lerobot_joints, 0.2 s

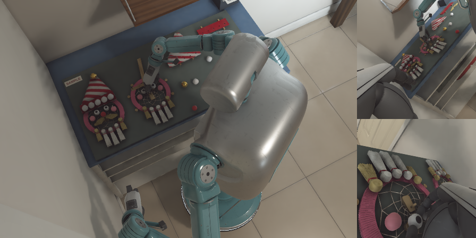R joints 50 21 -57 59 84 -62 -70, 500 -103 28, 0 0 -100, 4 100 0, 9, tips 18 29 107, 18 63 108, 6 44 65. L joints -41 34 77 140 102 -98 -37, 179 409 281, 0 0 -100, -77 64 0, 96, tips 15 12 123, 21 -106 124, 4 -106 125. Torso joints 368. Base. Camera -78 497 1553, 23 -32 -92, -84 -55 -2
{"right_j1.pos": 50.2, "right_j2.pos": 20.7, "right_j3.pos": -57.4, "right_j4.pos": 58.7, "right_j5.pos": 83.8, "right_j6.pos": -62.3, "right_j7.pos": -70.2, "right_grip.pos": 9, "right_thumb_x.pos": 18.1, "right_thumb_y.pos": 29.5, "right_thumb_z.pos": 106.8, "right_index_x.pos": 17.7, "right_index_y.pos": 62.7, "right_index_z.pos": 107.9, "right_middle_x.pos": 6.3, "right_middle_y.pos": 44.1, "right_middle_z.pos": 64.5, "left_j1.pos": -40.8, "left_j2.pos": 33.5, "left_j3.pos": 77.4, "left_j4.pos": 139.7, "left_j5.pos": 101.6, "left_j6.pos": -98.2, "left_j7.pos": -37.0, "left_grip.pos": 100, "left_thumb_x.pos": 15.2, "left_thumb_y.pos": 12.0, "left_thumb_z.pos": 123.1, "left_index_x.pos": 21.2, "left_index_y.pos": -105.7, "left_index_z.pos": 124.2, "left_middle_x.pos": 4.1, "left_middle_y.pos": -106.2, "left_middle_z.pos": 125.3, "t1.pos": 368.1, "forward.pos": 0.0, "left.pos": 0.0, "turn_left.pos": 0.0}

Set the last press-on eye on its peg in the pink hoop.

{"right_j1.pos": 50.0, "right_j2.pos": 20.8, "right_j3.pos": -57.4, "right_j4.pos": 58.8, "right_j5.pos": 83.7, "right_j6.pos": -62.1, "right_j7.pos": -70.2, "right_grip.pos": 0, "right_thumb_x.pos": 18.1, "right_thumb_y.pos": 32.0, "right_thumb_z.pos": 105.6, "right_index_x.pos": 18.8, "right_index_y.pos": 59.1, "right_index_z.pos": 106.7, "right_middle_x.pos": 6.3, "right_middle_y.pos": 44.1, "right_middle_z.pos": 64.5, "left_j1.pos": -40.8, "left_j2.pos": 33.5, "left_j3.pos": 77.4, "left_j4.pos": 139.6, "left_j5.pos": 101.6, "left_j6.pos": -98.2, "left_j7.pos": -37.0, "left_grip.pos": 100, "left_thumb_x.pos": 15.2, "left_thumb_y.pos": 12.0, "left_thumb_z.pos": 123.1, "left_index_x.pos": 21.2, "left_index_y.pos": -105.7, "left_index_z.pos": 124.2, "left_middle_x.pos": 4.1, "left_middle_y.pos": -106.2, "left_middle_z.pos": 125.3, "t1.pos": 368.1, "forward.pos": 0.0, "left.pos": 0.0, "turn_left.pos": 0.0}
